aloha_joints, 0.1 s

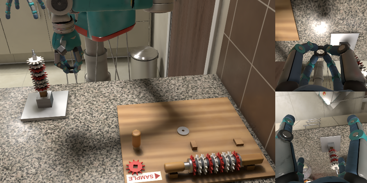R joints 100 13 -52 86 97 -110 5, 350 60 1178, 0 0 -100, 0 100 0, 126, tips 0 -73 123, 72 0 123, 0 72 123, -72 0 123. L joints 77 91 -65 103 -76 94 36, 415 442 1114, -1 0 -100, 100 9 -1, 21, tips 0 16 122, 18 0 123, 0 -18 123, -16 0 123. Torso joints 500. Base. Camera 800 1115 1568, -57 -57 -59, -70 71 0
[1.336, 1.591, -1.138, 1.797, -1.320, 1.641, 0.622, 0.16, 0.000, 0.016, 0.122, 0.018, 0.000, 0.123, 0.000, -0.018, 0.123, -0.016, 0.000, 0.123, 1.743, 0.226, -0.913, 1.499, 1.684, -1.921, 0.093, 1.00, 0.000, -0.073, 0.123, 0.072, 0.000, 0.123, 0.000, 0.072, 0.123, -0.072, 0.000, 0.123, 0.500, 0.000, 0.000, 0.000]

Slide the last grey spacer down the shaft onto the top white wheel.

[1.434, 1.480, -1.158, 1.795, -1.306, 1.683, 0.750, 0.04, 0.000, 0.004, 0.116, -0.001, 0.000, 0.113, 0.000, 0.001, 0.113, 0.003, 0.000, 0.112, 1.744, 0.226, -0.912, 1.497, 1.685, -1.922, 0.093, 1.00, 0.000, -0.073, 0.123, 0.072, 0.000, 0.123, 0.000, 0.072, 0.123, -0.072, 0.000, 0.123, 0.499, 0.000, 0.000, 0.000]
